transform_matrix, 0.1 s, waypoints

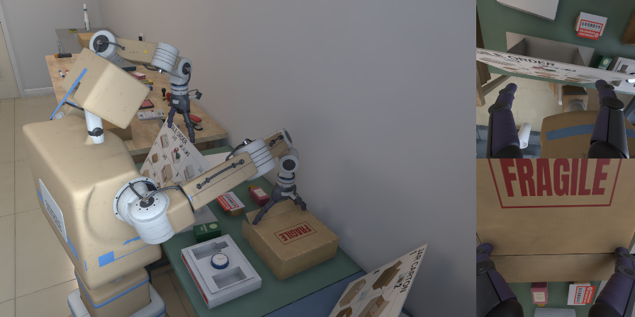R 521 -248 900, -1 0 -100, -97 25 1, 126, tips 0 -100 127, 0 99 131. L 364 131 1127, 0 0 -100, 0 -100 0, 126, tips 0 75 146, 0 -74 147. Base. Camera -251 -855 1684, 59 64 -50, 76 -65 5
right matrix: -0.248 -0.969 -0.011 0.521 -0.969 0.248 0.000 -0.248 0.003 0.011 -1.000 0.900; gripper: 0.126; thumb: 0.000 -0.100 0.127; index: 0.000 0.099 0.131
left matrix: 1.000 0.000 -0.002 0.364 0.000 -1.000 0.000 0.131 -0.002 0.000 -1.000 1.127; gripper: 0.126; thumb: 0.000 0.075 0.146; index: 0.000 -0.074 0.147
base: 0.000 0.000 0.000

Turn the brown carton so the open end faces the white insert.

right matrix: 0.036 -0.999 -0.001 0.505 -0.999 -0.036 0.000 -0.248 0.000 0.001 -1.000 0.898; thumb: 0.000 -0.099 0.128; index: 0.000 0.100 0.130
left matrix: 1.000 0.000 -0.001 0.364 0.000 -1.000 0.000 0.131 -0.001 0.000 -1.000 1.127
base: 0.000 0.000 0.001
